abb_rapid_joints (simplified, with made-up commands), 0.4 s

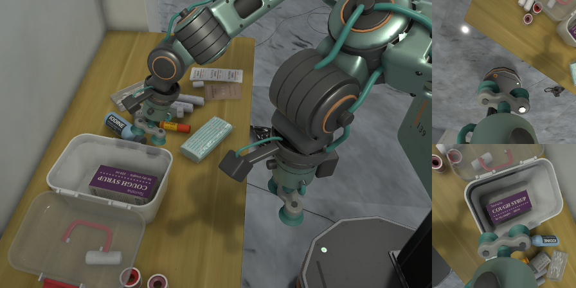R joints 124 5 44 67 48 -31 95, 707 -112 945, 33 7 -94, 85 -45 27, 40. L joints 153 17 47 92 71 -57 159, 498 183 1105, 2 -1 -100, 12 -99 2, 40. Torso joints 549. Camera 621 478 1553, -7 -67 -74, -100 10 0
T_ROB_R: MoveAbsJ [123.9,5.3,44.0,67.4,48.3,-30.9,95.3], v10, fine, tool0;
T_ROB_R: g_MoveTo 40.0;
T_ROB_L: MoveAbsJ [152.9,17.2,47.3,92.4,71.5,-57.2,158.9], v10, fine, tool0;
T_ROB_L: g_MoveTo 40.0;
Set_torso [549.3];

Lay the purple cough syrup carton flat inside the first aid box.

T_ROB_R: MoveAbsJ [124.3,5.6,44.2,68.1,48.5,-30.8,95.6], v10, fine, tool0;
T_ROB_L: MoveAbsJ [153.0,17.2,47.4,92.6,71.5,-57.2,159.0], v10, fine, tool0;
